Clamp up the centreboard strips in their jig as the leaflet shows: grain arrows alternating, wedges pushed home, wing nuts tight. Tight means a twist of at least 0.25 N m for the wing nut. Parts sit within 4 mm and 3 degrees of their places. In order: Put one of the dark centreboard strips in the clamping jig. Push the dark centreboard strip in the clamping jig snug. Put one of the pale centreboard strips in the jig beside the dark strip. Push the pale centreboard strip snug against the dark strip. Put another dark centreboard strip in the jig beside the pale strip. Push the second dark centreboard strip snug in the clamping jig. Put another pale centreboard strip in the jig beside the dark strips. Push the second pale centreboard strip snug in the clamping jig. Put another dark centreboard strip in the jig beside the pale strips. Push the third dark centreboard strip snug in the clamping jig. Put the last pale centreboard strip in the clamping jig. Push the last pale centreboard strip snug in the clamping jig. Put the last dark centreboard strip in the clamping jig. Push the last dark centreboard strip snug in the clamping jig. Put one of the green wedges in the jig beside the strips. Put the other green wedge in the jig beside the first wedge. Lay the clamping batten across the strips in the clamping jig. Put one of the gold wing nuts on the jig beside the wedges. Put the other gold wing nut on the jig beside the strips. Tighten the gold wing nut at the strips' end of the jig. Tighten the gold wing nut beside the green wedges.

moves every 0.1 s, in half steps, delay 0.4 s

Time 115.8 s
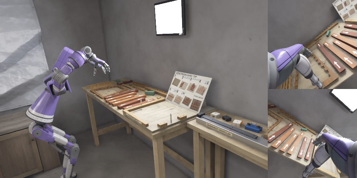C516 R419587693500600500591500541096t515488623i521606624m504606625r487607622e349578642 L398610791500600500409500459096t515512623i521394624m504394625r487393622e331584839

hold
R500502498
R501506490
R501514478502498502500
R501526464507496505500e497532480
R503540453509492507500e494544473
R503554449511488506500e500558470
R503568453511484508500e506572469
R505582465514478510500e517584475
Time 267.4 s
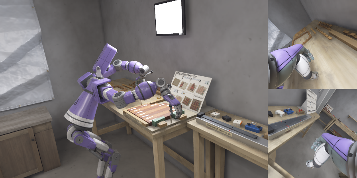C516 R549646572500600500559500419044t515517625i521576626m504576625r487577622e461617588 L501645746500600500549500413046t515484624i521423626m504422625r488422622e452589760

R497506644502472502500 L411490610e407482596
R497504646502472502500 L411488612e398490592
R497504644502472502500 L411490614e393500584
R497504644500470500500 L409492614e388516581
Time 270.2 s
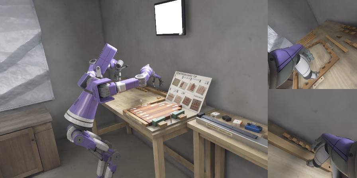C516 R543652772499600499591501541041t515519625i521575626m504575625r487576622e500613688 L443639818500600500550500413046t515484624i521423626m504422625r488422622e384588815

R502526500
hold
L500500500
hold
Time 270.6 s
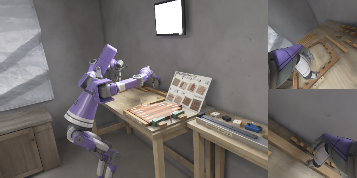C516 R543658782500600500588500547041t515519625i521575626m504575625r487576622e495616699 L443639818500600500549500413046t515484624i521423626m504422625r488422622e384589815

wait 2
R502516498
R502534498498500500500
R502546498
R500540500
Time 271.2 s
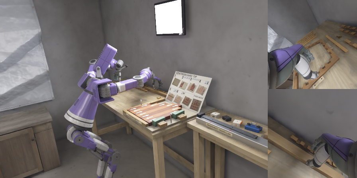C516 R543660782500600500588500547041t515519625i521575626m504575625r487576622e495618699 L443639818500600500550500413046t515484624i521423626m504422625r488422622e384589815

R500532500
R500522500
hold
R500504500
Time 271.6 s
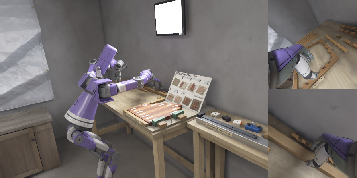C516 R543666781500600499588500547041t515519625i521575626m504575625r487576622e495621699 L443639818500600500550500413046t515484624i521423626m504422625r488422622e384589815

hold
hold
Rt500506500i500494500m500494500r500494500
Rt500511500i500489500m500489500r500489500
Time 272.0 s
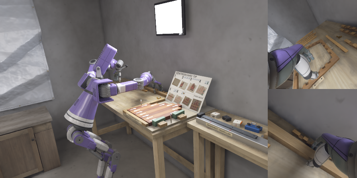C516 R543671781500600499588500547041t515519625i521575626m504575625r487576622e495623699 L443639818500600500550500413046t515484624i521423626m504422625r488422622e384589815

Rt500508498i500496499m500498499r500493500
Rt501517495i500491497m500496498r500495500
Rt502528490i499486495m500494497r501496499
Rt503530490i499485496m500492498r501495498
Ri499484496r501494498
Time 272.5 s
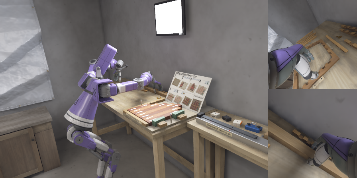C516 R543671781500600499588500547031t515523625i521569626m504569626r487569622e495623699 L443639818500600500550500413046t515484624i521423626m504422625r488422622e384589815

Rm501492498
Rr500495499
hold
R500484500
R500460500
R500426500
R498400498e497444505
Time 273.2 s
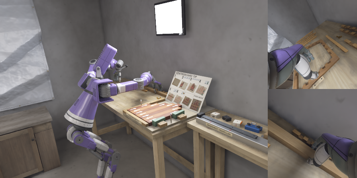C516 R543671781500600499588500547028t515525624i521568625m504569625r488569622e495623699 L443639818500600500550500413046t515484624i521423626m504422625r488422622e384589815

R491400495e498444498
R482422490t500528490e504454487
R467448481e516476469
R447466469e523486452
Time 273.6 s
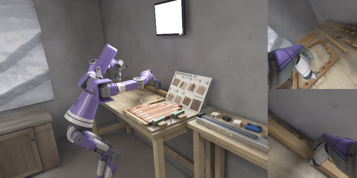C516 R544664781500600499588500547028t517526624i520569625m504569625r487568622e495620699 L443639818500600500550500413046t515484624i521423626m504422625r488422622e384589815

R429470460e527492437
R423478457e524492440
R431492459e517498453
R450488473e510494468
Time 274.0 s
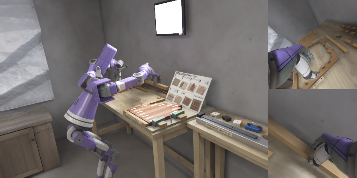C516 R540648779500600499588500547028t517526624i520569625m504569625r487568622e496611696 L443639818500600500549500413046t515484624i521423626m504422625r488422622e384589815

R469494484e504492483
Rt499528490r501495499e501498494
hold
hold
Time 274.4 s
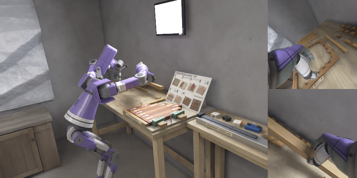C516 R526643771501600500588499547028t517526624i520569625m504569625r487568622e501610685 L443639818500600500549500413046t515484624i521423626m504422625r488422622e384589815

hold
B499502500
B497507500
B495515500
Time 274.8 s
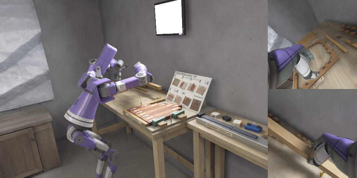C516 R522643769500600499588500547028t516526624i520569625m504569625r488568622e502609683 L443639818500600500550500413046t515484624i521423626m504422625r488422622e384588815

B492522500
B490528500
Rt499527491i500484495r500494498 B488532501
B487534501
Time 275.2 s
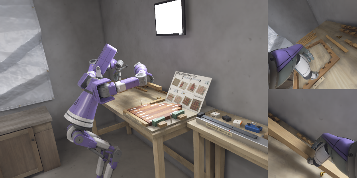C516 R521643769500600500588500547028t516526624i520569625m504569625r488568622e501609684 L442639818500600500549500413046t515484624i521423626m504422625r488422622e383588816

B487534500
B489532500
B491527500
B493520500
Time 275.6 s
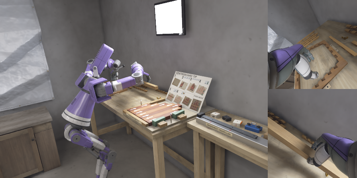C516 R512643777500600499588500547028t516526624i521569625m504569625r487568622e492609691 L433639826500600500550500413046t515484624i521423626m504422625r488422622e374588824

B495513500
hold
hold
Rt498528490
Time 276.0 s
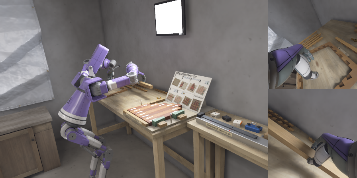C516 R501643787500600499588500547028t516525624i521569625m504569625r487568622e482609701 L422639835500600500550500413046t515484624i521423626m504422625r488422622e364588833

hold
hold
hold
hold
